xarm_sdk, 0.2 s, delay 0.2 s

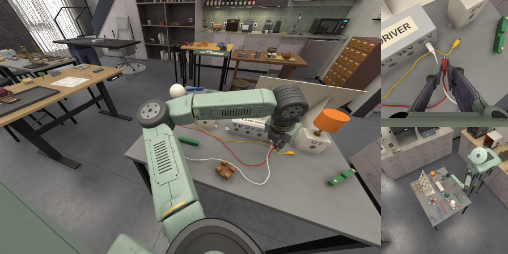R 677 -146 91, 34 -29 -90, -50 -86 9, 13. Base. Camera 232 34 483, 67 31 -67, 41 -91 0
arm.set_servo_cartesian([676.9, -146.1, 91.3, 174.5, -25.8, -28.0])
arm.set_gripper_position(93)
base.move(0.0, 0.0, 0.0)

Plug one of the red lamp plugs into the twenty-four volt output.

arm.set_servo_cartesian([679.2, -112.8, 85.8, 172.5, -25.6, -8.1])
arm.set_gripper_position(3)
